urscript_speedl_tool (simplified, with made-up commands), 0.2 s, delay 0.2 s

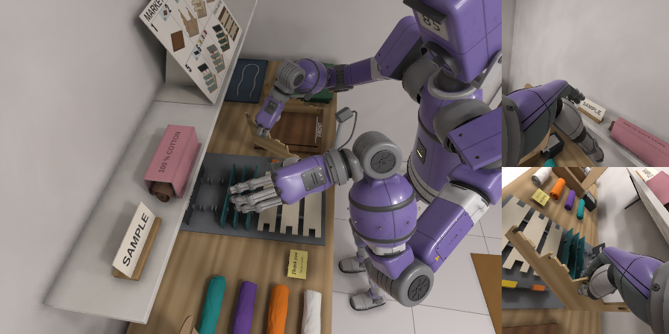R 9 831 832, -19 95 23, -55 9 -83, 1, tips 15 38 125, 23 55 125, 6 53 126, -10 43 55. L -19 508 385, -75 55 37, 59 31 74, 96, tips 15 12 123, 21 -106 124, 4 -106 125, -13 -107 122. Base. Camera 1026, -4 77 63, 100 5 0

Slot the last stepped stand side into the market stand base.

right: speedl(in_tool([0.000, -0.129, 0.084, -0.15, 0.07, -0.70]), a=5)
right: rq_move(255)
right: set_thumb([0.000, 0.000, 0.000])
right: set_index([0.000, 0.000, 0.000])
right: set_middle([0.000, 0.000, 0.000])
right: set_ring([0.000, 0.000, 0.000])
left: speedl(in_tool([0.000, 0.000, 0.000, 0.00, 0.00, 0.00]), a=5)
left: rq_move(0)
left: set_thumb([0.000, 0.000, 0.000])
left: set_index([0.000, 0.000, 0.000])
left: set_middle([0.000, 0.000, 0.000])
left: set_ring([0.000, 0.000, 0.000])
set_base([0.000, 0.000, 0.00])
